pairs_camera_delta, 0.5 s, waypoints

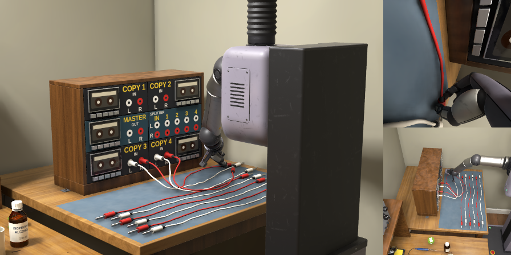R 114 132 2065, 61 65 45, -46 -17 87, 1, tips 13 30 103, 13 51 104, 5 36 56, -8 34 50. Base. Camera 1334, 0 -98 -19

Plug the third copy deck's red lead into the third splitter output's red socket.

position x=-6 y=-63 z=-37 rotation rx=+0.1 ry=-11.6 rz=-0.8 grip=-1 thumb thumb_x=+1 thumb_y=+3 thumb_z=-1 index index_x=+1 index_y=-5 index_z=-1 middle middle_x=+0 middle_y=+1 middle_z=-3 ring ring_x=+0 ring_y=+1 ring_z=-3 | base forward=+0 left=+0 turn_left=+0.0
